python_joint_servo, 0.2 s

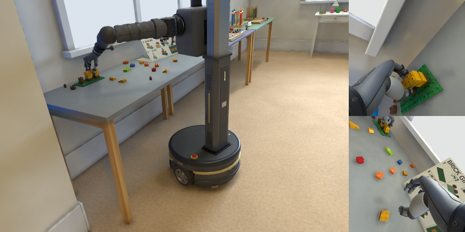R joints 90 56 -88 124 75 -58 27, 466 -126 904, 0 0 -100, 70 71 0, 46, tips 15 16 124, 23 77 126, 6 77 125, -10 40 66, -21 40 59. L joints 89 73 -104 97 45 -59 52, 561 493 821, -4 29 -96, -97 -26 -4, 25, tips 11 -24 124, 22 -65 124, 5 -65 124, -10 -43 55, -22 -42 51. Torso joints 590. Base. Camera -1044 1208 1266, 67 -60 -44, -69 -72 -6
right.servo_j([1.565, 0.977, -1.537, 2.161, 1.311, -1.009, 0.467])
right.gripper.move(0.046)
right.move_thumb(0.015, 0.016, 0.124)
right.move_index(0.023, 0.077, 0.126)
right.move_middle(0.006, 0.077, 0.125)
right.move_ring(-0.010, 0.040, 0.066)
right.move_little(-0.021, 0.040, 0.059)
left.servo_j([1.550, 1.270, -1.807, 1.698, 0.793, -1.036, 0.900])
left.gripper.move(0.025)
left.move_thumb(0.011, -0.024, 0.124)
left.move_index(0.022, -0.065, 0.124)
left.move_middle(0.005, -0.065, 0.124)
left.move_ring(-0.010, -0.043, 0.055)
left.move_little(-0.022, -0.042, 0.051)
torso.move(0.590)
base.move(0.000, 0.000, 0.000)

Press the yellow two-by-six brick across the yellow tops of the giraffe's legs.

right.servo_j([1.568, 0.971, -1.536, 2.155, 1.315, -1.013, 0.467])
left.servo_j([1.516, 1.257, -1.823, 1.676, 0.783, -1.000, 0.915])
left.gripper.move(0.000)
left.move_thumb(0.018, -0.058, 0.112)
left.move_index(0.021, -0.049, 0.119)
left.move_middle(0.005, -0.051, 0.119)
left.move_ring(-0.010, -0.043, 0.056)
torso.move(0.589)
base.move(0.000, 0.000, -0.001)
